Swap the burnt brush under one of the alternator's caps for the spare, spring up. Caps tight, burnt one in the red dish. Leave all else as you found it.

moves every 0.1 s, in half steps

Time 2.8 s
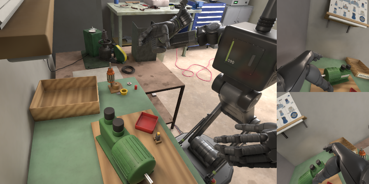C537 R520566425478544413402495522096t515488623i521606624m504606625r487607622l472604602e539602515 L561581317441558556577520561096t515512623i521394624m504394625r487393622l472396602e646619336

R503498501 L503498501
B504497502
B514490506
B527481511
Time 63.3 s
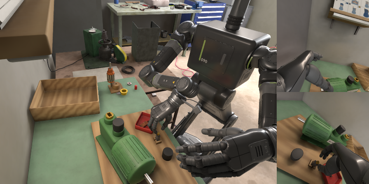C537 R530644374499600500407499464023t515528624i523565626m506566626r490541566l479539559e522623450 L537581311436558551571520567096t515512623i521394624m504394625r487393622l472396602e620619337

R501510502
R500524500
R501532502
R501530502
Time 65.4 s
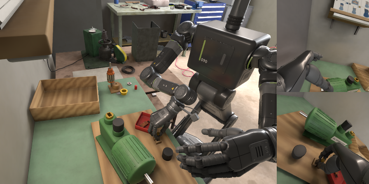C537 R530653373499600500407499464009t515535624i524558626m506559625r490541562l479539556e524626453 L537581311436558551571520567096t515512623i521394624m504394625r487393622l472396602e620619337

Rl500500498
Rr500500497l500500498
R502488504
R502474504r500501497l500501498
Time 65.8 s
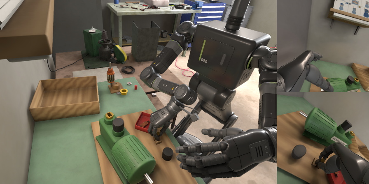C537 R530652374499600500407499464009t515535624i524558626m506559625r490540559l479540553e524626453 L537581311436558551571520567096t515512623i521394624m504394625r487393622l472396602e620619337

R497458503496500500500e488482492
R493450503493498503500
R483436507486496508500r499501499l500501499
R473420509477494514500
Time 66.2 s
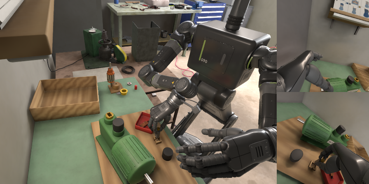C537 R529645374498600497407497464009t515535624i524558626m506559625r490541557l479541552e521623452 L537581311436558551571520567096t515512623i521394624m504394625r487393622l472396602e620619337

R465406510470492517500
R461400510467492520500r500501499e456472531
R457402511469490519500e455468533
R450400510470490517500e455466538
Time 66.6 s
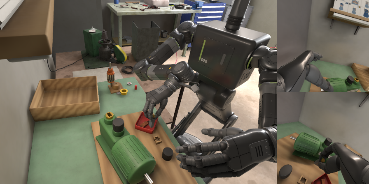C537 R521624374485595474411475461009t515535624i524558626m506559625r490543556l478542551e512617458 L537581311436558551571520567096t515512623i521394624m504394625r487393622l472396602e620619337

R435414509480488510500e458464539
R414430507497488503500e457458537
R401454506514488497500e462454528
R400478504526490489500e469452515
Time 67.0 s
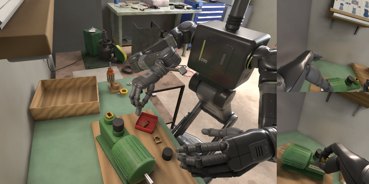C537 R505610375485594469416471455009t515535624i524558626m506559625r490543556l478542551e504609465 L537581311436558551571520567096t515512623i521394624m504394625r487393622l472396602e620619337

R401496501533490486500
R408502501535490486500
R415502502531492487500
R426504504528494489500
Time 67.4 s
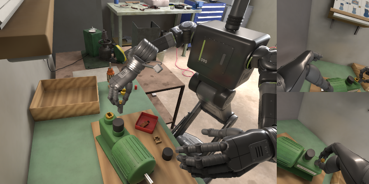C537 R488610376495599488417489445009t515535624i524558626m506559625r490543556l478542551e500600465 L537581311436558551571520567096t515512623i521394624m504394625r487393622l472396602e620619337

R439508503519496492500
R454512504509498496500
R474512504
R489506505
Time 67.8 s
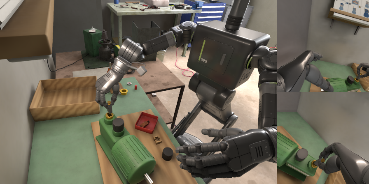C537 R477612376500600500418500443009t515535624i524558626m506559625r490543556l478542551e499597463 L537581311436558551571520567096t515512623i521394624m504394625r487393622l472396602e620619337

Rt502511496i498493497m500495498
hold
hold
hold
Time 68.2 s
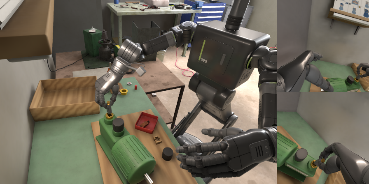C537 R476613377500600500418500443009t515535624i523558625m506558625r490543556l478542551e500597463 L537581311436558551571520567096t515512623i521394624m504394625r487393622l472396602e620619337

R502502504
R502504504498500501500
R500506504497500503500
R499506503
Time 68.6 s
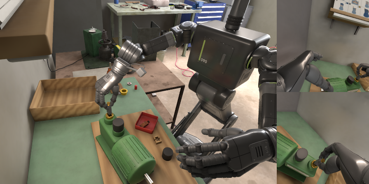C537 R476614377499600499418498443009t515535624i523558625m506558625r490543556l478542551e500598464 L537581311436558551571520567096t515512623i521394624m504394625r487393622l472396602e620619337

R501508502
R501506502498500501500
R502506504
R500504504498500501500
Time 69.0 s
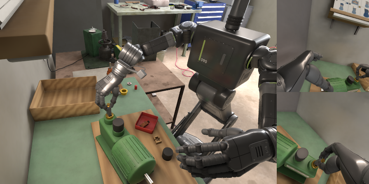C537 R476615376498600498418497443009t515535624i523558625m506558625r490543556l478542551e500599465 L537581311436558551571520567096t515512623i521394624m504394625r487393622l472396602e620619337

R500504504
R499502503
R501504502
R501504502
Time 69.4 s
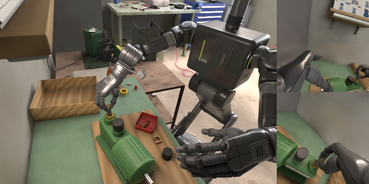C537 R476616376498600497418497443009t515535624i523558625m506558625r490543556l478542551e500600465 L537581311436558551571520567096t515512623i521394624m504394625r487393622l472396602e620619337

R502508504
R500506504
R500508504
R502508504
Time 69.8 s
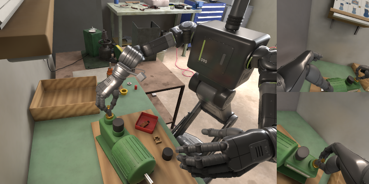C537 R476618377498600498418497443009t515535624i523558625m506558625r490543556l478542551e500601466 L537581311436558551571520567096t515512623i521394624m504394625r487393622l472396602e620619337

R502510504
R502510504
R501510502
R501508502
